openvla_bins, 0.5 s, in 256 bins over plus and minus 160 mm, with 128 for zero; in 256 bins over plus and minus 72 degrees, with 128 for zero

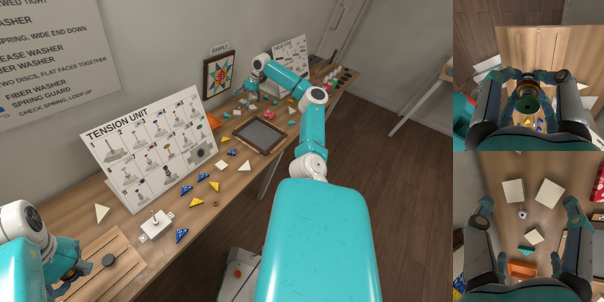R 103 -285 1094, -26 54 80, 2 83 -55, 126, tips 0 -71 123, 71 0 123, 0 71 123, -71 0 123. L -333 259 436, -10 69 72, -99 -3 -11, 32, tips 0 22 123, 23 0 123, 0 -23 123, -23 0 123. Camera 676, 10 -68 -73

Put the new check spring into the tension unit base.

124 128 128 124 125 113 186 128 137 128 114 128 128 128 114 128 143 128 128 128 128 128 128 128 128 35 128 128 128 127 128 127 128 129 128 129 128 129
